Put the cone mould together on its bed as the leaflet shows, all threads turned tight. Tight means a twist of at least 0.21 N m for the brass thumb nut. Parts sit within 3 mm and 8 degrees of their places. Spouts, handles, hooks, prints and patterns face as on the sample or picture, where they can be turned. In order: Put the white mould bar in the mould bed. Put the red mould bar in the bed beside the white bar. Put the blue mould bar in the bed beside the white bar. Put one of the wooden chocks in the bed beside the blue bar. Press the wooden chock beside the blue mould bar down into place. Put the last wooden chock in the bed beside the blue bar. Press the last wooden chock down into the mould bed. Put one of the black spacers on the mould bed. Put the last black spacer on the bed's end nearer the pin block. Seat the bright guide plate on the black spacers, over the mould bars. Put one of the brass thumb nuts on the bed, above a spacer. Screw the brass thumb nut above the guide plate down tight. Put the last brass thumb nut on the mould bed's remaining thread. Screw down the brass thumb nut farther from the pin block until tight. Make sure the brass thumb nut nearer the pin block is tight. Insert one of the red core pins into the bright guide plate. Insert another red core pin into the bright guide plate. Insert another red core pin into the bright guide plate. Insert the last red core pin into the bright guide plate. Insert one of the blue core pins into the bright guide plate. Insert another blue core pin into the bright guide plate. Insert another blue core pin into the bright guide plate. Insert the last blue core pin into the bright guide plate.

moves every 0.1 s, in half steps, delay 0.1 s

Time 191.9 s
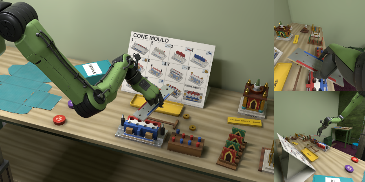C535 R516754585518594529576505435032t516515624i516579625m507544563r490543555e459704518

R494516501497534510500
R492516503499536510500
R490516503499536510500
R490514503497534510500
R490514503497534508500
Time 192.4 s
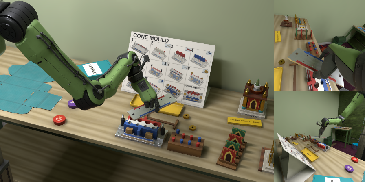C535 R514759585517596522549511414032t516515624i516579625m507544563r490543555e457706531

R492514503497536506500
R490516503497536506500
R488514503495536507500
R486514504495536507500
R487512506494536505500
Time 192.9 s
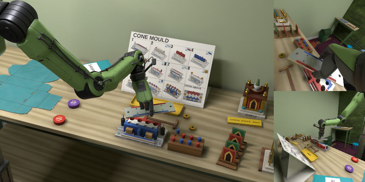C535 R511764585516598513517510402032t516515624i516579625m507544563r490543555e456705544

R487512506494536503500
R484512504494534503500
R484512504492534501500
R482510504492532501500
R484506504494528499500
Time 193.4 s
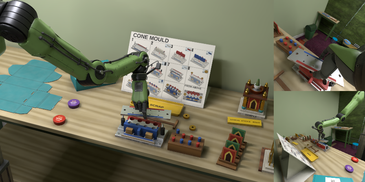C535 R507768586516599501483504401032t516515624i516579625m507544563r490543555e456701557

R486504504494522499500
R488502501496516498500
R492500501496512498500
R496500500498506500500
hold
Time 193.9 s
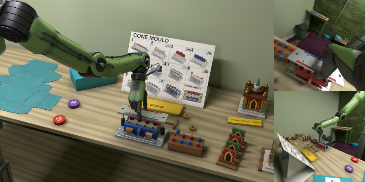C535 R504769586517598494467500406032t516515624i516579625m507544563r490543555e456697565

hold
hold
hold
R500498500500498502500
hold
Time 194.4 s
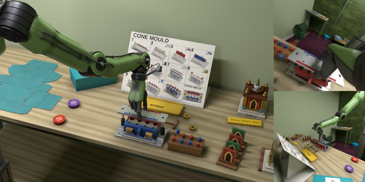C535 R504769586516598494467500406032t516515624i516579625m507544563r490543555e457696566

R500496502500500500500
hold
R500498500
hold
R500508500e500514498
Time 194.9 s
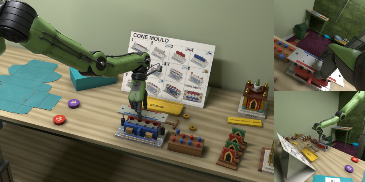C535 R504769586516599494468500405032t516515624i516579625m507544563r490543555e457696566

R500524500e500532498
R500538500e500540500
R500544502e500540502
R500538502e500542500
R498526502t501529493e500534498
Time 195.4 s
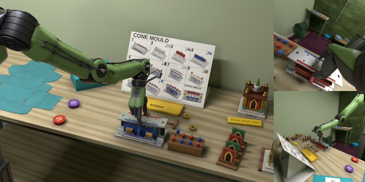C535 R504778586516599494467500405032t516515624i516580625m507544563r490543555e457704566

hold
hold
hold
hold
hold
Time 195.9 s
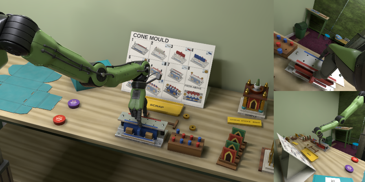C535 R504779586516598494467500405032t516515624i516580625m507544563r490543555e457708565

R500500500
R500486500e500482500
R500472500e500464502
R498466500e500462502
R496476500e500480502
Re500494500
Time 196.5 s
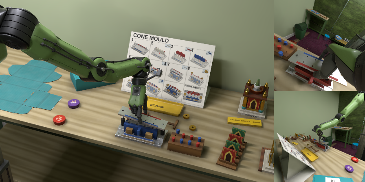C535 R505774586516599494467500405032t516515624i516580625m507544563r490543555e457702566

R498498502
hold
hold
hold
R498494500502500496500
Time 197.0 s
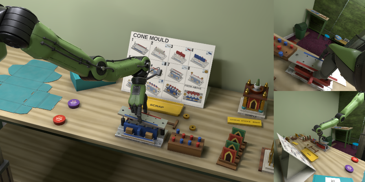C535 R504774586516599494467500405032t516515624i516580625m507544563r490543555e457701566

R498492500501500492500
R496490498503500488500
R496488498504498485500
R494490497504498485500
R494492497505500489500
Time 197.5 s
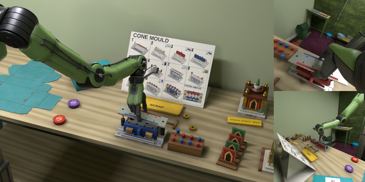C535 R504772586525597497468505405032t515515624i516580625m507544563r490543555e455706560

R498496498501500494500
R500498500
R500498502500500500500
hold
hold
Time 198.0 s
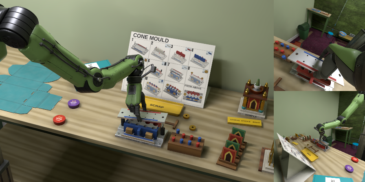C535 R504771586529596498468508405032t515515624i516580625m507544563r490543555e454708557

hold
R500502500e500508500
R500516500e500520500
R500530500e500534500
R498538500e500540500
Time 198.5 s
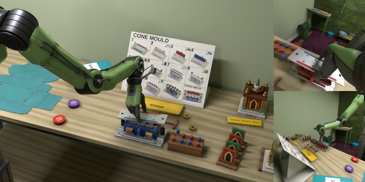C535 R504774586529596498468508405032t515515624i516580625m507544563r490543555e454710557

R498534500e500538500
R500530500e498526500
R502512500t503530492i502476493m500501500
hold
Rt503523495i502478494
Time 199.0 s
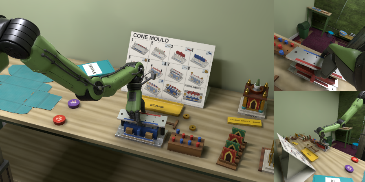C535 R504780586529596498468508405019t515524623i516569624m507545563r490543555e454718557

R498498498
hold
R500498498498502500500
R500496498496504502500
R502496500495504507500
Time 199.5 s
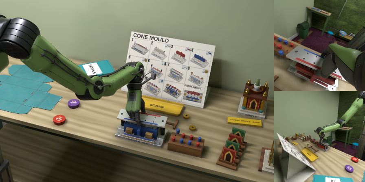C535 R504780586528596497467507406019t516524623i516570624m507545563r490543555e454717557

R502496500495506509500
R502494500495506507500
R502494498496504504500
R500496498496502504500
hold
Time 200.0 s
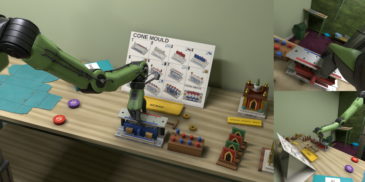C535 R504779586522597492463501407019t516524623i516570624m507545563r490543555e456713562

R498498500500500500500
hold
hold
R500502502500498502500
R500504502
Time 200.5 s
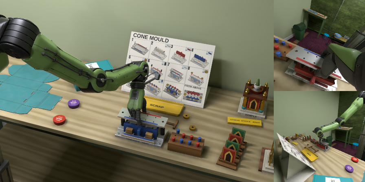C535 R504779586521597492463500407019t516524623i516570624m507545563r490543555e456713563

R500502502
R500500502500498500500
hold
R498498500500500500500
hold
R498502500
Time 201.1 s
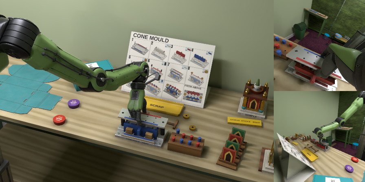C535 R504780586520598493464500407019t516524623i516570624m507545563r490543555e456712564

R498504500
hold
hold
R500504500t502511498i501488498
Rt499500500i500499500
Rt500499500i500501500
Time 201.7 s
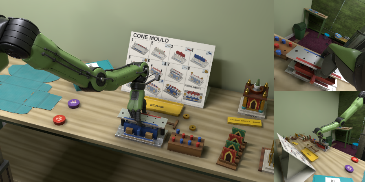C535 R504780586520598493464500407019t516524623i516570624m507545563r490543555e456712564

hold
hold
hold
R500504498
Rt500502500
Ri500499501
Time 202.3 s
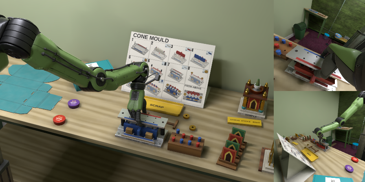C535 R504780586520598493464501407022t516521623i516571624m507545563r490543555e456712564

R502502498
Rt500503500
hold
R500504498t500505500
Rt500501500i500503500
hold
Ri500503500
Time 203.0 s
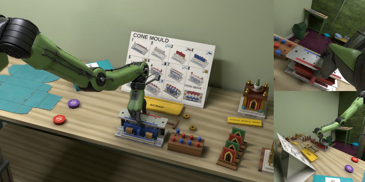C535 R504780586520598493464500407024t515520624i516572625m507545563r490543555e456712564

Ri500503500
hold
hold
Rt501500500
Ri500501501
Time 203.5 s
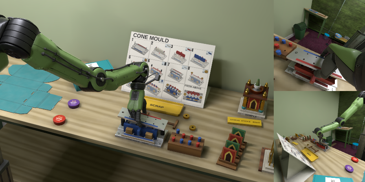C535 R504780586520598493464501407025t515520623i516575624m507545563r490543555e456712564

hold
hold
Rt500500499
hold
hold
